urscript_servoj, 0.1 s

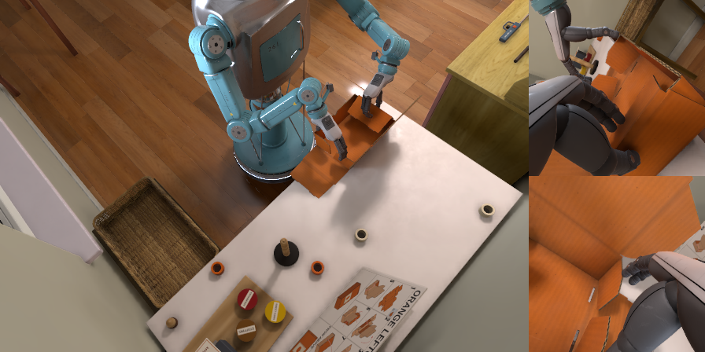R joints 33 13 -38 118 -2 -107 48, 475 -116 885, -1 0 -100, 98 -20 -1, 96, tips 15 -22 117, 22 117 117, 4 117 119. L joints 36 27 -29 103 67 -73 -59, 495 94 876, 31 -14 -94, 1 99 -15, 37, tips 15 -21 124, 21 -73 125, 4 -73 125. Torso joints 292. Base. Camera 863 -659 2021, -37 23 -90, 70 71 -11
servoj([0.5809, 0.2227, -0.6611, 2.0659, -0.0270, -1.8604, 0.8412]) # right
rq_move(0) # right
set_thumb([0.015, -0.022, 0.117]) # right
set_index([0.022, 0.117, 0.117]) # right
set_middle([0.004, 0.117, 0.119]) # right
servoj([0.6365, 0.4628, -0.5143, 1.7920, 1.1628, -1.2706, -1.0344]) # left
rq_move(156) # left
set_thumb([0.015, -0.021, 0.124]) # left
set_index([0.021, -0.073, 0.125]) # left
set_middle([0.004, -0.073, 0.125]) # left
set_torso([0.292])
set_base([0.000, 0.000, 0.0000])

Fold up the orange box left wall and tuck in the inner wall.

servoj([0.5686, 0.2214, -0.6607, 2.0672, -0.0227, -1.8651, 0.8429]) # right
set_thumb([0.014, -0.023, 0.117]) # right
servoj([0.6374, 0.4617, -0.5157, 1.7896, 1.1616, -1.2705, -1.0354]) # left
rq_move(162) # left
set_thumb([0.014, -0.023, 0.124]) # left
set_middle([0.004, -0.072, 0.125]) # left
set_base([0.000, 0.000, 0.0002])
